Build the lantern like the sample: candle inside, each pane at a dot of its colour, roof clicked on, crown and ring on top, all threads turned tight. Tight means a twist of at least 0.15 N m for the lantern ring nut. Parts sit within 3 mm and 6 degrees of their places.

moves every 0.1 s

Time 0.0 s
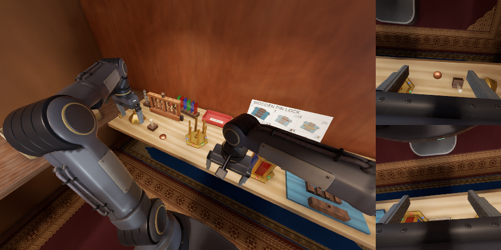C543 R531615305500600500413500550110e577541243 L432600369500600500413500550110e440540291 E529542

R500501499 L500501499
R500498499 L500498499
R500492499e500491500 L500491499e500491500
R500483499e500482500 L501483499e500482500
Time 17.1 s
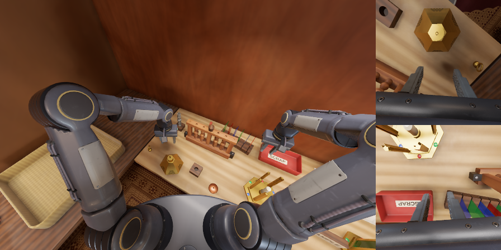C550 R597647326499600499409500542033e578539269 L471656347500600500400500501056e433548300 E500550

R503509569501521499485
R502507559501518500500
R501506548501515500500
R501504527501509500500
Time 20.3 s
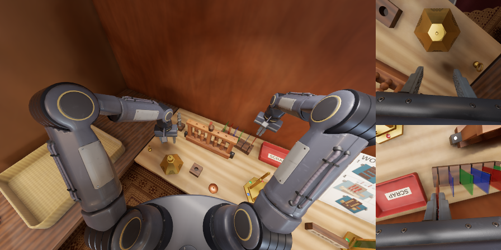C550 R598645353500600500425500566002e577547289 L471656347500600500400500501056e433548300 E500550

R493451471500515500500
R488465455500523500500
R486478444500528500500
R485489440499531500500
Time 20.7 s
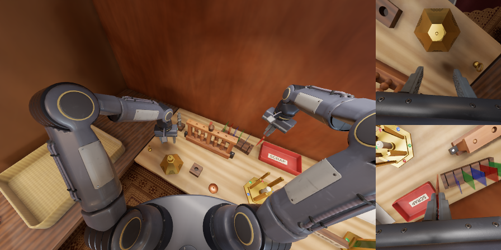C550 R594628337500600501447499585002e575538267 L471656347500600500400500501056e433548300 E500550

R484494438499533500500
R484495438499532500500
R484496438499532500500
R484496438499532500500
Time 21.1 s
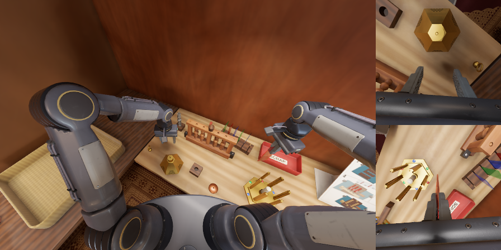C550 R587626311500600500492500600002e577538239 L471656347500600500400500501056e433548300 E500550

R484496438500533500500
R485497440500532500500
R486498447499528501500
R489498459499521501500
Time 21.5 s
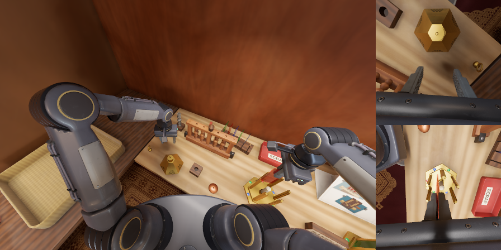C550 R581624289500600501532499595002e575546211 L471656347500600500400500501056e433548300 E500550

R493499477499512500500
R497500491
hold
R500501500500500500500
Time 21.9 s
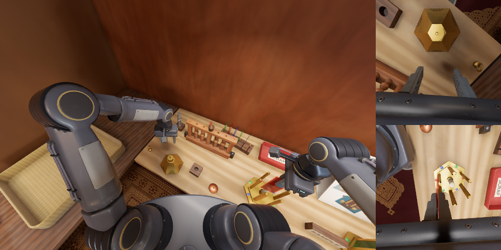C550 R579623281500600500546500589002e572549205 L471656347500600500400500501056e433548300 E500550

R501501499
R508504495
R516507491
R520510489
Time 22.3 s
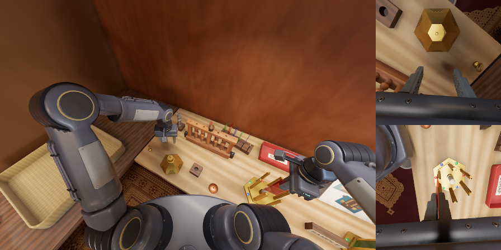C550 R583625279500600500546500589002e571549204 L471656347500600500400500501056e433548300 E500550

R520512489
R514514492
R508515496
R503514499
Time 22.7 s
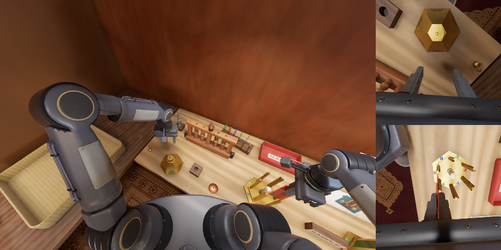C550 R589631276500600500546500589002e569549204 L471656347500600500400500501056e433548300 E500550

R500513499
R499508499
hold
hold
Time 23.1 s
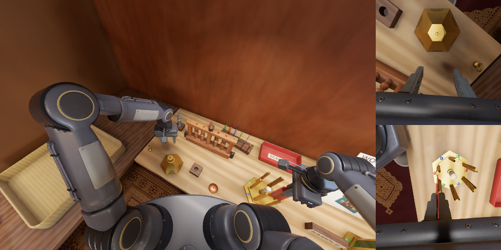C550 R588634276500600500546500589002e570548205 L471656347500600500400500501056e433548300 E500550

R500512500
R500524500
R500535500
R500541500
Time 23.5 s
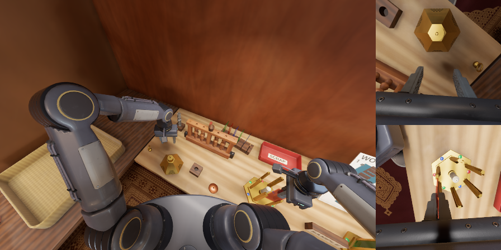C550 R589642276500600500546500589002e571545211 L471656347500600500400500501056e433548300 E500550

R500544500
R499544500
R499537500
R499531500
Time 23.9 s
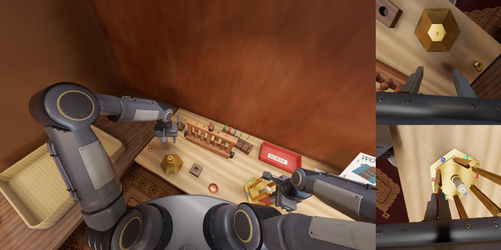C550 R589662276500600500546500589002e575538234 L471656347500600500400500501056e433548300 E500550

R500520500
R500512500500500500516
hold
hold
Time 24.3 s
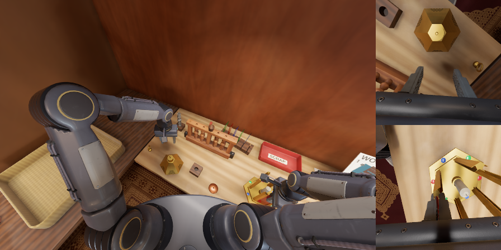C550 R589666276500600500546500589009e576536245 L471656347500600500400500501056e433548300 E500550

hold
hold
hold
hold
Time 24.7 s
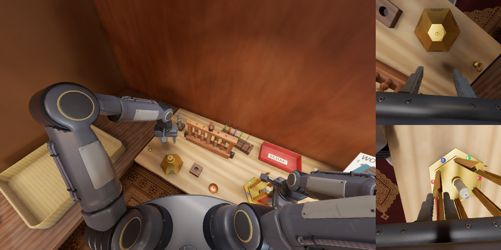C550 R589666276500600500546500589018e576536246 L471656347500600500400500501056e433548300 E500550

hold
hold
R499486500
R499469501501499500500e498511430
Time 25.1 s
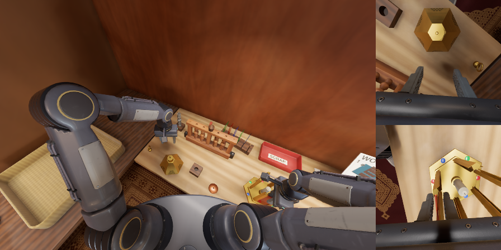C550 R588662276500600500546500589018e576537241 L471656347500600500400500501056e433548299 E500550

R501454506501496500500e498518422
R501450516500492500500e501518447
R501466537499483500500e509503503
R500487557499474500500
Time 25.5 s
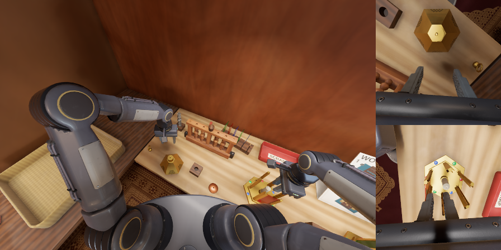C550 R589645287500600500529500596018e577542222 L471656347500600500400500501056e433548300 E500550

R500502567500469501500
R500505567500469501500
R500506567501469500500
R500507567501469500500
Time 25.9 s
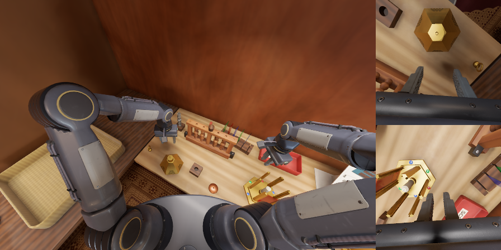C550 R589647316500600499484501599018e575536256 L471656347500600500400500501056e433548300 E500550

R501507566501469500500
R501507567501469500500
R500507567501469500500
R500507566501469500500
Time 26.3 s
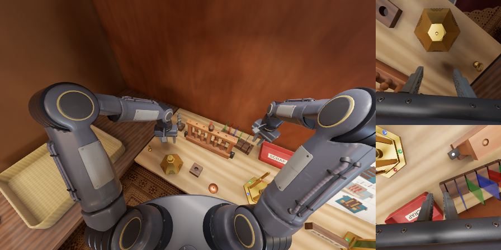C550 R590649344500600499442500582018e571541283 L471656347500600500400500501056e433548300 E500550

R500507558501473500500
R500505545501479500500
R500503526501488500500
hold
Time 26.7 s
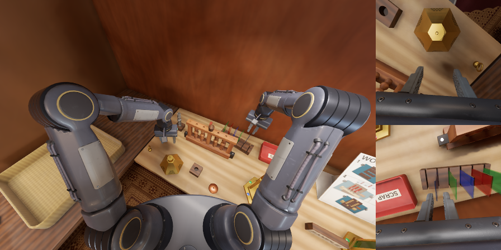C550 R590651360500600500424500565018e571550297 L471656347500600500400500501056e433548299 E500550

hold
hold
hold
hold
R502514499
